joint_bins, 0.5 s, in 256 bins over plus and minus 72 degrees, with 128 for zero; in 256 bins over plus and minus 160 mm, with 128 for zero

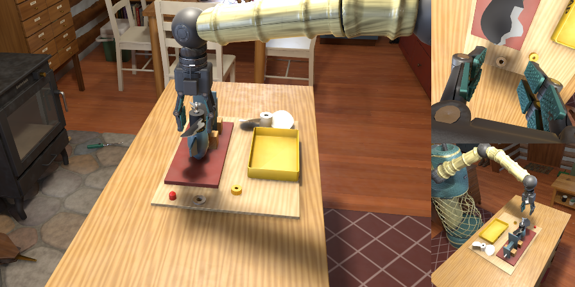R joints 119 -11 -49 62 48 -77 70, 935 -405 214, 1 0 -100, -96 27 -1, 57. Torso joints 598. Camera 1005 481 720, -11 -83 -54, -99 14 -2

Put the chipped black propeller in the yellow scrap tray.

127 141 122 118 125 121 125 129 128
